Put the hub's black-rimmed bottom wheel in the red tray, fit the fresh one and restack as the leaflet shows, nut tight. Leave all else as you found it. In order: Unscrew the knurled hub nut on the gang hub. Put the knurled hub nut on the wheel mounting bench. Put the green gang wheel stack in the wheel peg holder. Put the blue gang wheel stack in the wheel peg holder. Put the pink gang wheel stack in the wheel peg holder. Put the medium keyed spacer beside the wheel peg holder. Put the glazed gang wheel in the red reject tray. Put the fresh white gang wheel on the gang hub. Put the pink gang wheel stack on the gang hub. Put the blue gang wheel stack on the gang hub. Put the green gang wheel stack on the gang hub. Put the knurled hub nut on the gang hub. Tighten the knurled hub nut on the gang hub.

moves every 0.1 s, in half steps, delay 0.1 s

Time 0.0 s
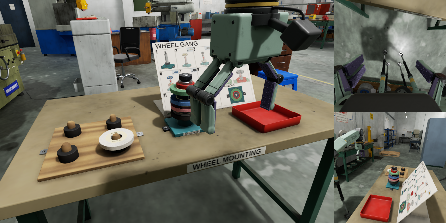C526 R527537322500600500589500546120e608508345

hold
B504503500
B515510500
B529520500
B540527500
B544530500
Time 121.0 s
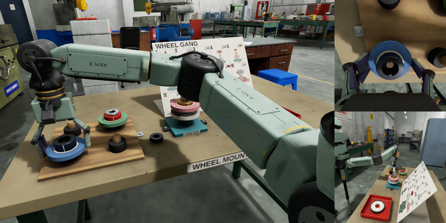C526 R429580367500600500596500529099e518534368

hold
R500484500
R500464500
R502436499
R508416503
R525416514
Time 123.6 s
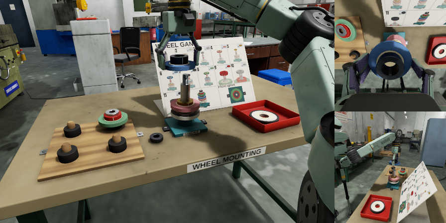C526 R510535411500600500596500529099e576515365

R509524505500500500500e518490491
R502516499e511490491
Re503496497
hold
hold
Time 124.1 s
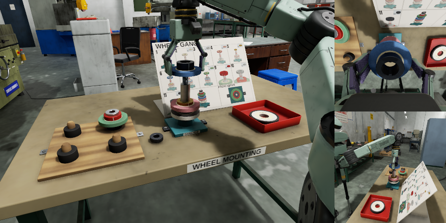C526 R513540413500600500596500529099e580514363

hold
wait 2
R500510500
R502522499
R502530499
R502528499
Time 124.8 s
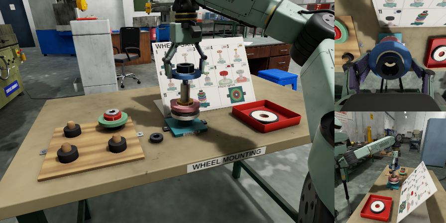C526 R513543413500600500596500529099e581515364

R500524500
R500522500
R500520500
R500518500
R500510500
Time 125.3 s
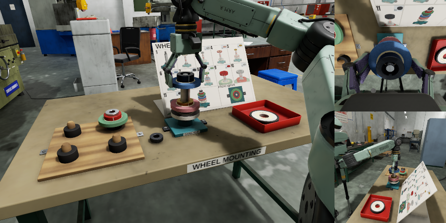C526 R513550413500600500596500529099e583519364

hold
hold
hold
R499508498
R499520498
R500530500
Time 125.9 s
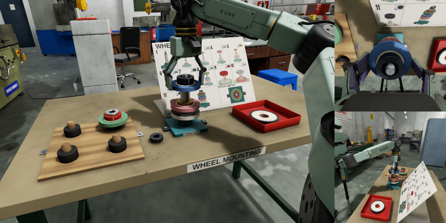C526 R513553413500600500596500529099e584520365

R500530500
R500530500
R500528500
R500528500
R499524498
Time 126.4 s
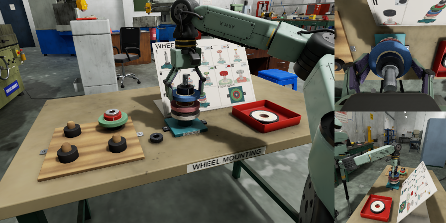C526 R513561413500600500596500529099e586524365

R501514497
hold
hold
R500500500500500500513
hold
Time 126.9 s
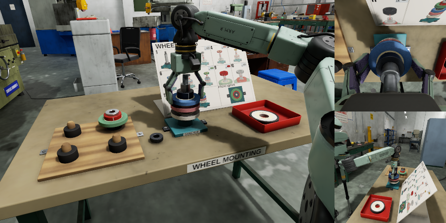C526 R513564413500600500596500529099e587526366

hold
hold
hold
hold
R500482500
R500460500
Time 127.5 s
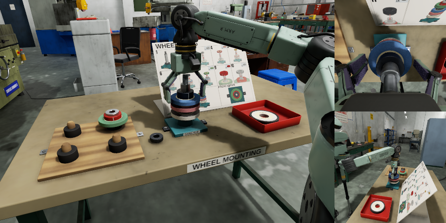C526 R513564413500600500596500529112e587526366

R500428500
R500408500
R496398500
R489404500
R469428498
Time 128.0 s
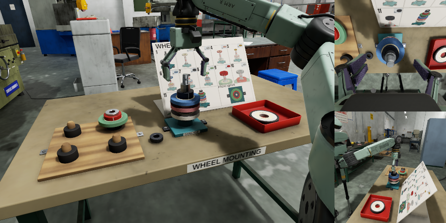C526 R513543413500600500596500529112e582517364

R445456497
R413484494
R396504495
R392522494
R392536494
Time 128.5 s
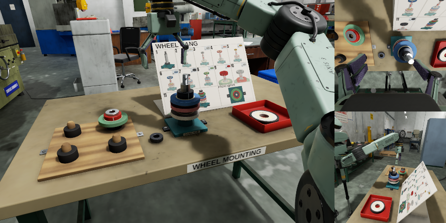C526 R494536412500600500596500529112e565511366

R398552494
R400562493
R407568495
R410570496
R410572496
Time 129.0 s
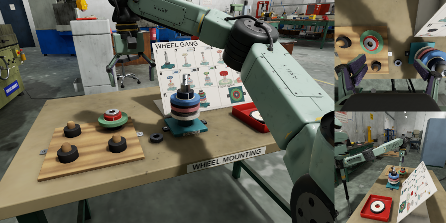C526 R469550411501600500596500529112e545517369

R413574494
R429582496
R454588497
R478582500
R491572499
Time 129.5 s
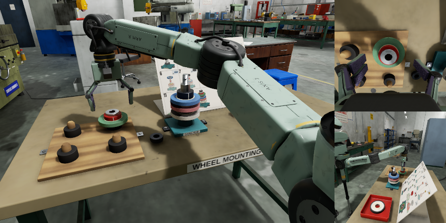C526 R451570410501600500596499529112e530527370

R498552501
R500540500
R503522501
hold
hold
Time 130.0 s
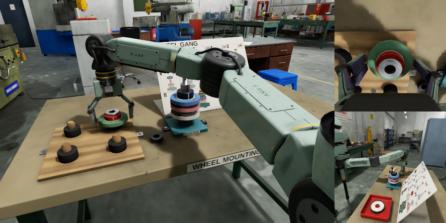C526 R451581410500600500596500529112e532533372

hold
hold
R500500500500500500478
hold
hold
hold
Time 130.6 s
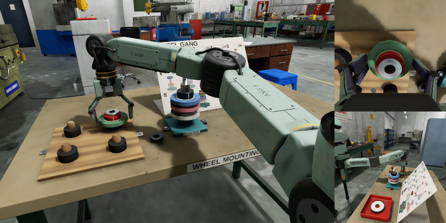C526 R451581410500600500596500529104e532533372

hold
R500500500
hold
hold
hold
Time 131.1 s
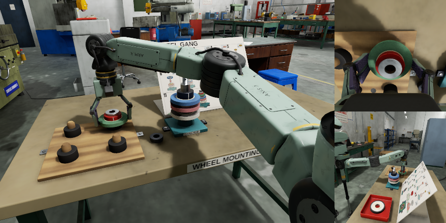C526 R451581410500600500596500529099e532533372

hold
R500482500
R500462500
R502432499
R508412499
R529408503
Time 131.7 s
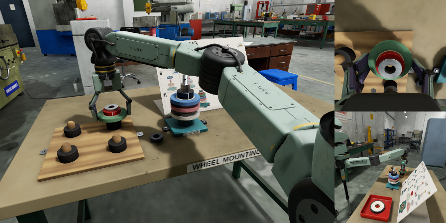C526 R451574410500600500596500529099e531530371

R551410503
R573420505
R584424505
R588430505
R590432504
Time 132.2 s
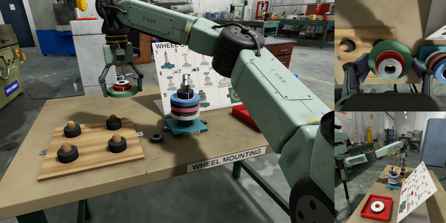C526 R464554411500600501596500529099e541520370

R590434504
R597438506
R599450505
R606462506
R608476506e584488483
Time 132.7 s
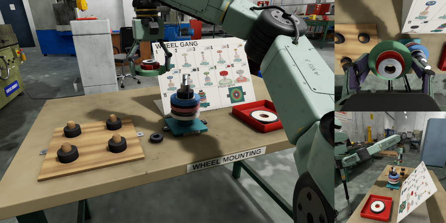C526 R488538412500600501596500529099e559513367

R604488505e581496482
R586500504e569500483
R564512504
R536520503
R513524501
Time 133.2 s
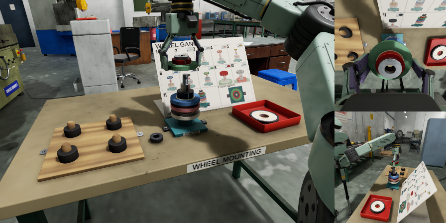C526 R511537413500600500596500529099e578512363

R502516499
hold
hold
hold
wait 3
R502510499
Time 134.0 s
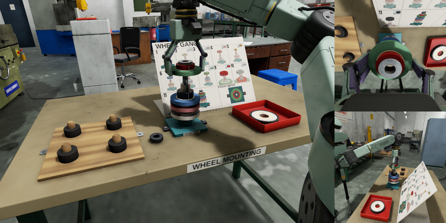C526 R513540413500600500596500529099e580514363

R501524497
R502532499
R499528498498498501500
R500524500
R500522500
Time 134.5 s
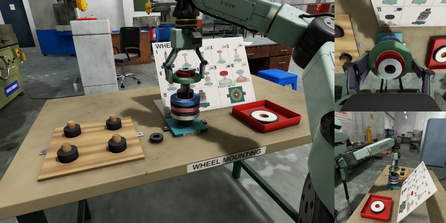C526 R513547412500600499595500530099e583517364

R500520500
R499518498
R502510499
hold
hold
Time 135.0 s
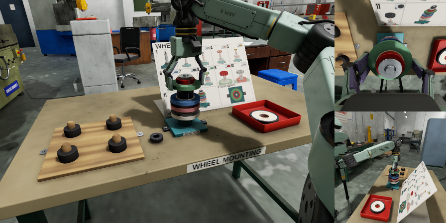C526 R513552413500600500595500530099e584520364

hold
R499504498
R499512498
R500516500
R500514500
R500508500
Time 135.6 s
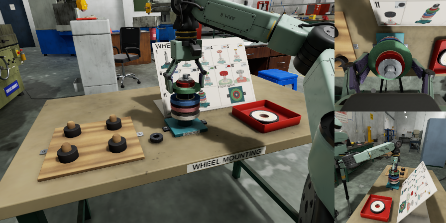C526 R513555413500600499595500530099e585521365

hold
hold
R500500500500500500513
hold
hold
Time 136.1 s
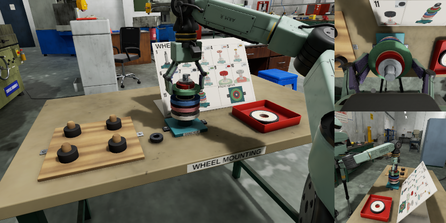C526 R513556413500600500595500530102e585522365

R500502500
hold
hold
hold
R500482500
R500460500
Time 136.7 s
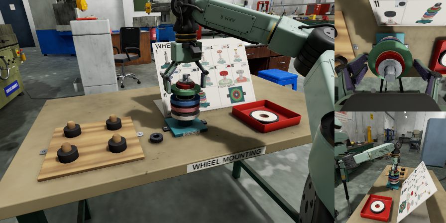C526 R513556413500600499595500530112e585522365

R500432500
R499418498500500500460
R489422489500494500460
R475438476500486500460
R456464462500474500460
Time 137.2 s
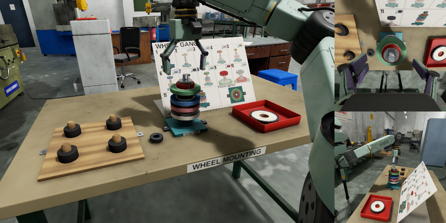C526 R512539411500600499595501533105e580514363

R443486450502466499460
R438500443500464500461
R437506441500462500500
R439520445500464500500
R443540450500466500500
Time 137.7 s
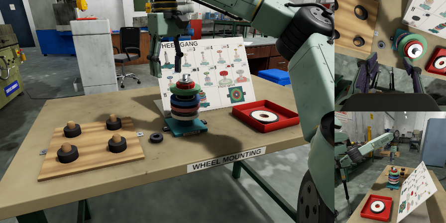C526 R497536398500600500580500559060e573512365

R456568460498474501500
R472588475498484501500
R487604488e517546515
R497606497
R502604499
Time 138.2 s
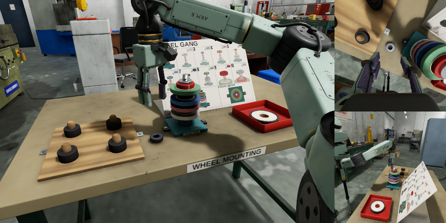C526 R489557391500600500570500572053e572521369

R500594500
R500574500500498500500
R500550500
R500524500
hold
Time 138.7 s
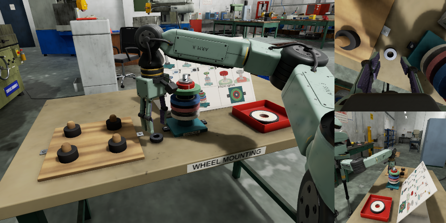C526 R489576391500600500569500572053e575531371

hold
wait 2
R500510500
R500524500
R500536500
R500538500
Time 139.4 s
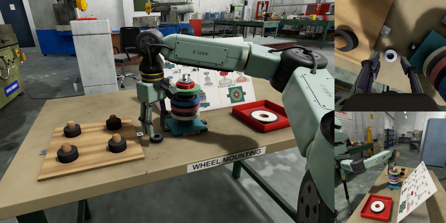C526 R489579391500600500569500572053e576533371

R500534500
R500528500
R500516500
hold
hold
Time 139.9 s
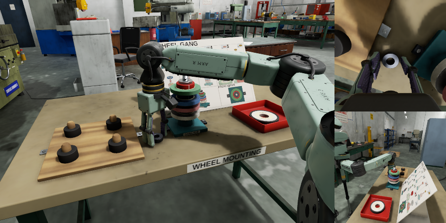C526 R489586391500600500569500572053e576537372

hold
hold
R500500500500500500479
hold
hold
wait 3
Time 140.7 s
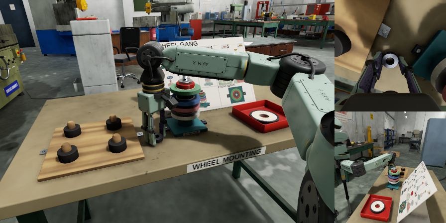C526 R489586391500600500569500572041e576537372

hold
hold
hold
hold
R500484500
R500464500
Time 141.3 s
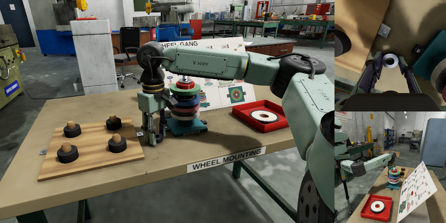C526 R489586391500600500569500572040e576537372

R500438500
R500422500
R500408500
R500404500
R501398502
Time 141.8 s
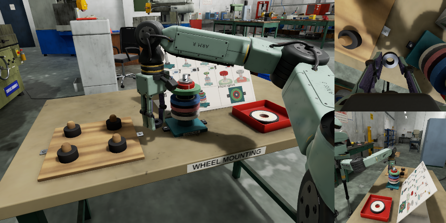C526 R489570391500600500569500572040e575529371

R501392502
R503392501500502500500
R506396504
R520408518500508500500
R535422533500514500500
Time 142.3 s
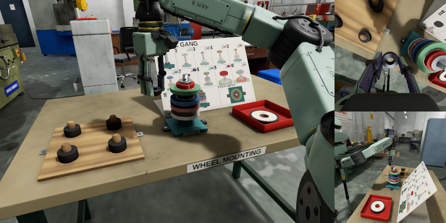C526 R490544391500600500570500572040e570516367

R555448551500520500500
R569470563502524499500
R576488571502528499500
R573496568502528499500
R558506552500522500500
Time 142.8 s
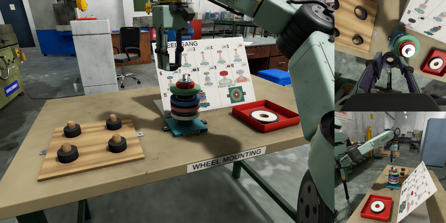C526 R504532404499600500582501558040e574511364

R544512538499516498500
R524520523
R508524510502504499500
R501518502
hold
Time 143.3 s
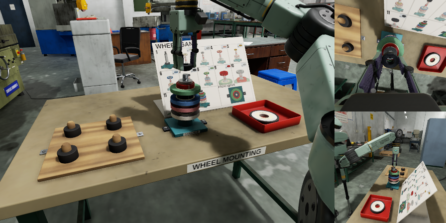C526 R513535413500600500588500547040e578514364

hold
hold
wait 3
R498506501
R499514503500498500500
R499520503
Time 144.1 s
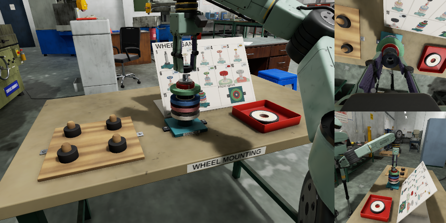C526 R513536413500600500588500547040e579514364

R500518500
R500516500e506502498
R500516500
R500510500
hold
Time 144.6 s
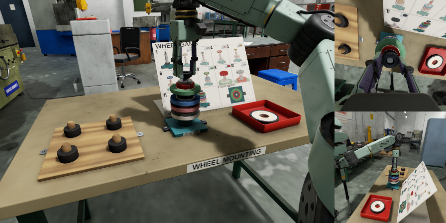C526 R513541413500600500588500548040e580516364

hold
R500504500500546500500
R500504500500592500500
R500504500500616500500
R501504502498616501500
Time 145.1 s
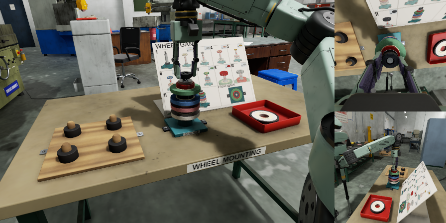C526 R513541413500600500600500510040e581514363

R501504502498618501500
R501504502500618500500
R501504502500616500500
R501504502500616500500
R503504501499618498500e501488493
